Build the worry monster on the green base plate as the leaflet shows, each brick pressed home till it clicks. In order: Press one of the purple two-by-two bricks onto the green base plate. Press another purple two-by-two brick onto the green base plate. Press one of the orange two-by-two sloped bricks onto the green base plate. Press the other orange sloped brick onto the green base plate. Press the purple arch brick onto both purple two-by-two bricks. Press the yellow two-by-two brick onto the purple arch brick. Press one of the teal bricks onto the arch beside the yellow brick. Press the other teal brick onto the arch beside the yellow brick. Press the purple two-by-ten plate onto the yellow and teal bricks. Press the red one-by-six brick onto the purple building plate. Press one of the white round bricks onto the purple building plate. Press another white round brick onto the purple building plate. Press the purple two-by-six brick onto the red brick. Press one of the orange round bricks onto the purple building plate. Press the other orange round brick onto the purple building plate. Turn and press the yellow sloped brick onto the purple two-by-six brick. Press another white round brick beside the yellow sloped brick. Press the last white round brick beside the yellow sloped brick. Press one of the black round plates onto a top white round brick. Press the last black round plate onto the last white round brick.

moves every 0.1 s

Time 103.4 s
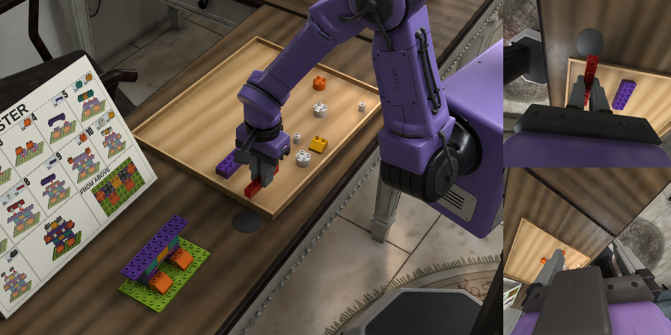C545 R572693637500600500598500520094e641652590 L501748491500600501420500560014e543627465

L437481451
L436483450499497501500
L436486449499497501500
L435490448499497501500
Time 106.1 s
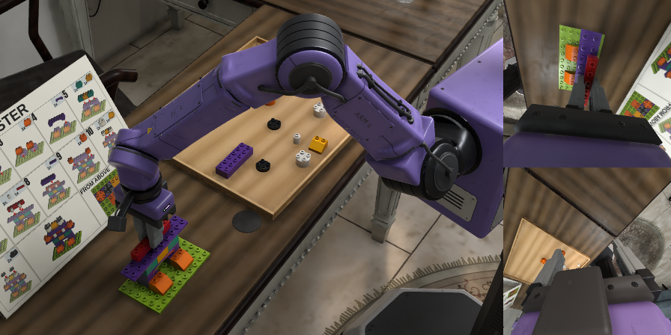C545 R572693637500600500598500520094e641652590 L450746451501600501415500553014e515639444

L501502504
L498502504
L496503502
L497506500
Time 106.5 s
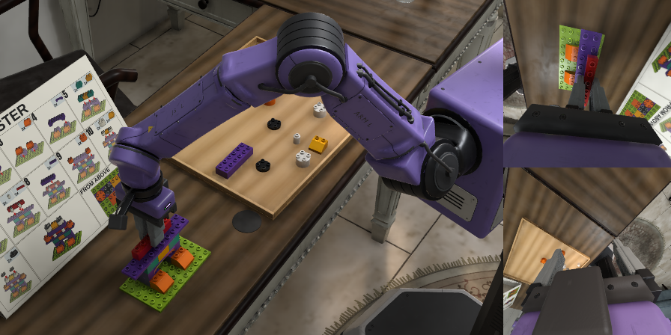C545 R572693637500600500598500520094e641652590 L450746452501600501415500553014e515639444

L500509498
L501512498
L501514498
L501515498
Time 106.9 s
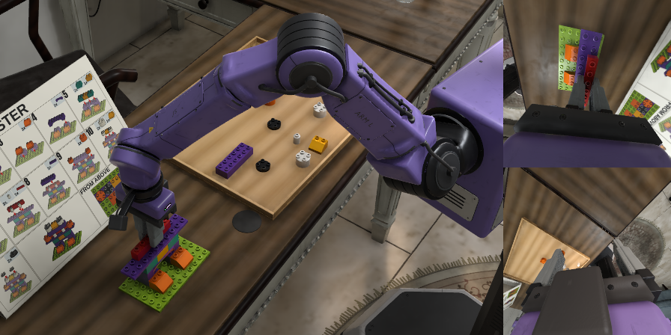C545 R573693637500600500598500520094e641652590 L450746452499600501415499553014e514640444

L501515498
hold
hold
hold
L501508498
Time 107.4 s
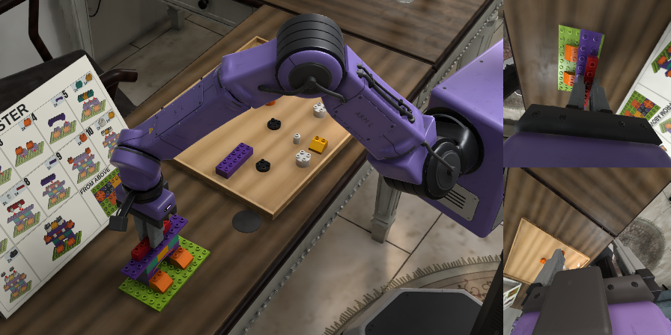C545 R573694637500600500598500520094e641652590 L450747452499600501416499553014e514640444

L501503498
L501502498
L501502498500500499511
hold
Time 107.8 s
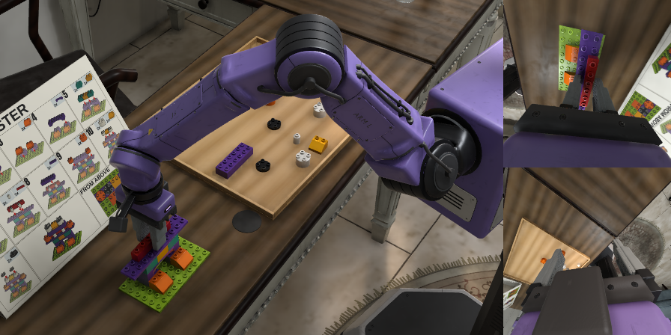C545 R572694637500600500598500520094e640652590 L450747451500600501416500554025e515639444

hold
hold
hold
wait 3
Le502498514
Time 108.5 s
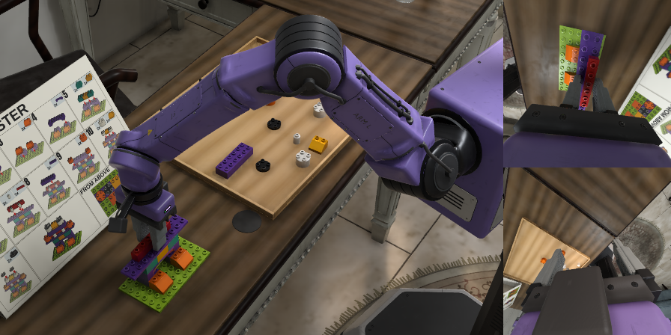C545 R572693637500600500598500520094e641652590 L450747451501600501415500553025e514639444

Le502499526
Le502499535
Le502501537
L500499501e503502535
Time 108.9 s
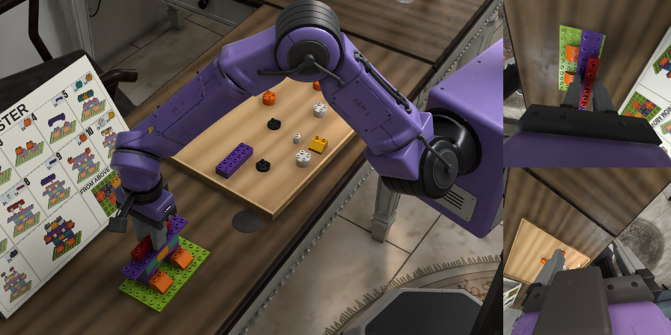C545 R572693637500600500598500520094e641652590 L450747451501600501415500553025e515639453

L501490502e508498525
L505481505500501500500e515491515
L519477518500505500500e526483512
L534479533500509500500e536478515
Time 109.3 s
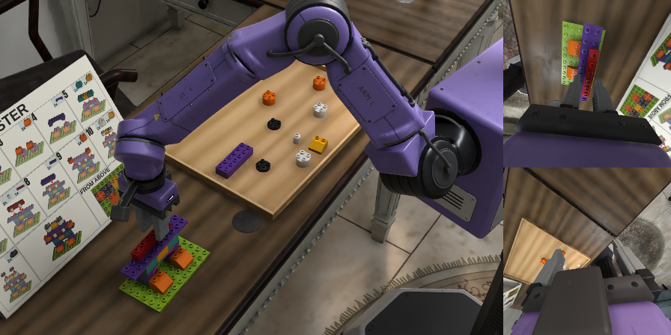C545 R572693637500600500598500520094e641652590 L452742453500600501416500555025e519638460

L549487548500514500500e545478523
L557495556500517500500e548481525
L560502559500520500500e547484523
L561506559500523499500e545487518
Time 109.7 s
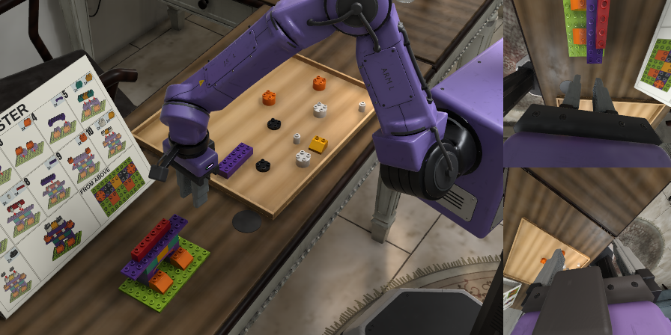C545 R572694637500600500598500520094e640652590 L468738470500600501427499568025e533631468

L562508559500525499500
L562509560500527499500
L562510560500528500500
L562510561500529500500
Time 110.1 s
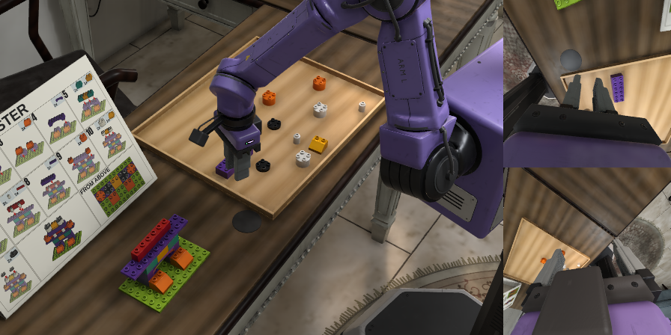C545 R572693637500600500598500520094e640652590 L491741492500600500454500589025e546628473

L562510560500530499500
L562510560500531499500
L562509560501531499500e512499502
L562510561501531499500e502500502
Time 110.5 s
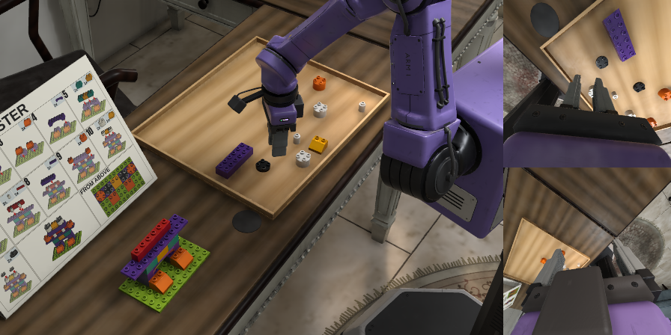C545 R572693637500600500598500520094e640652590 L511744512500600499487501599025e555628476

L562509561501530499500e491502502
L562509562501529499500e487505508
L562509562501528499500e484509514
L562509563501527499500e484513521
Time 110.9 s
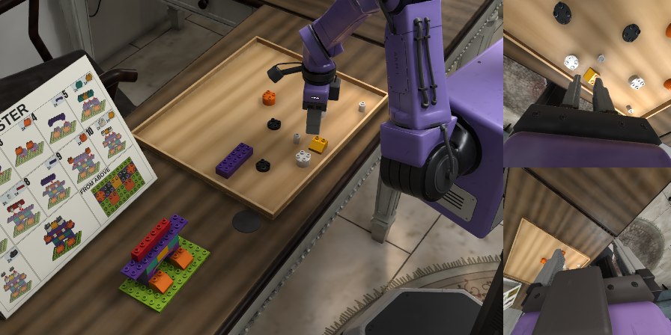C545 R572693637500600500598500520094e641652590 L531747532500600499520501598025e552630479

L562509563502526499500e483518526
L562508562502524499500e485522530
L560508560502520499500e488526533
L557509556501517500500e490530534
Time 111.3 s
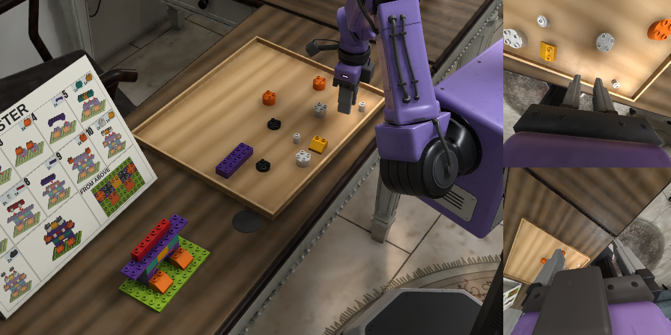C545 R572693637500600500598500520094e641652590 L549749549500600499542501591025e548637489

L547510547501513500500e491530531
L536512536501509500500e492527526
L521513522502505499500e492519517
L510513511e492513510
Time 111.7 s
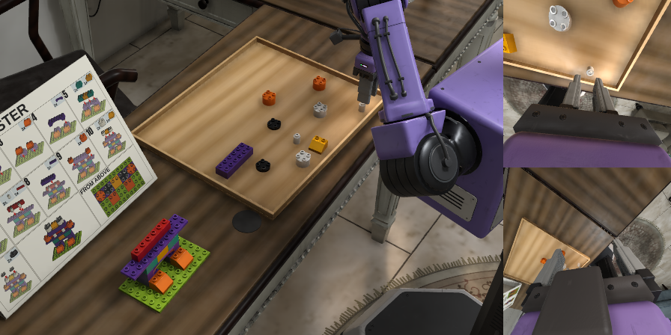C545 R572693637500600500598500520094e641652590 L562753562500600499554501584025e546646499

L503510504e491508504
L500507501e491505501
Le494502500
hold
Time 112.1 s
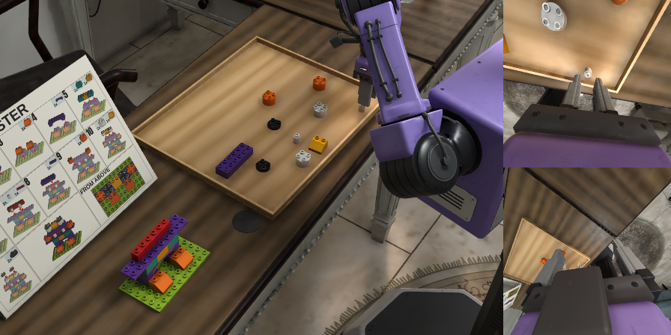C545 R572693637500600500598500520094e640652590 L563755563500600500554500584025e543649500

hold
hold
L500510500
L500518500e496509506
L500523500e493513508
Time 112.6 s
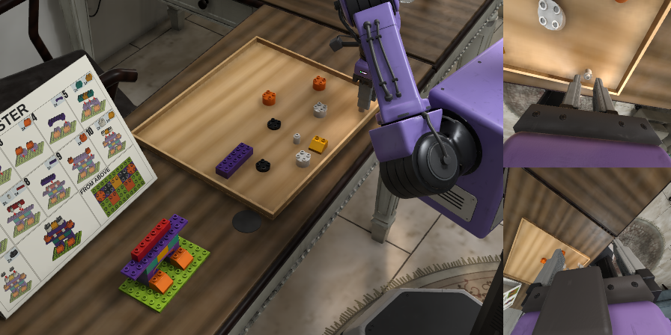C545 R572693637500600500598500520094e641652590 L563758563500600500554500584025e543650501

L500520500e492512507
L500513500e495508504
L500507500500500500475
hold
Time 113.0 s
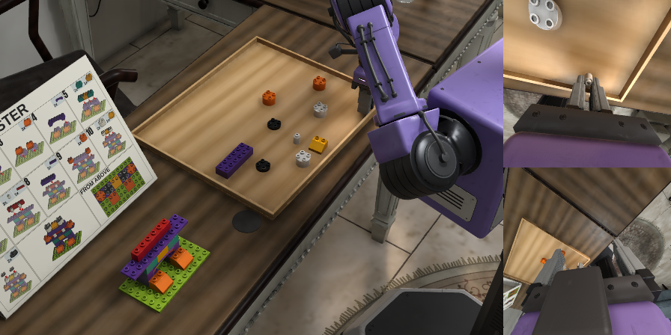C545 R572694637500600500598500520094e641652590 L563763563500600500554500584014e541654503

hold
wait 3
L500490499
L498480497
L488469487
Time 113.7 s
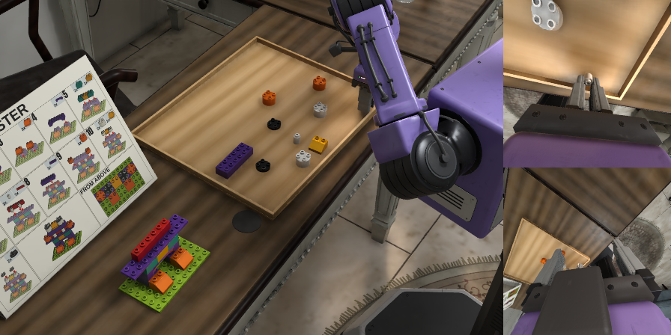C545 R572694637500600500598500520094e640652590 L563761563500600500554500584014e540652502

L476467474
L462472459
L452481448
L446488441
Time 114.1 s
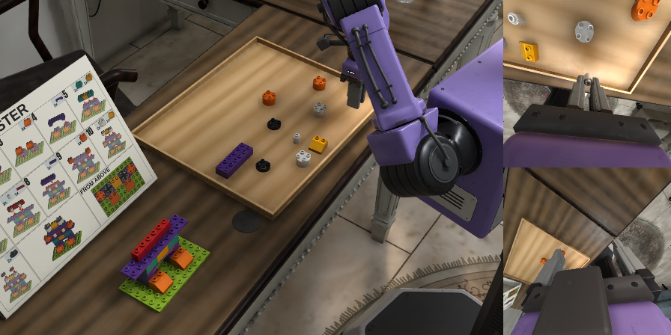C545 R572693637500600500598500520094e640652590 L552750552500600501554499584014e533643489

L444492438
L444492437
L445493437
L445493437
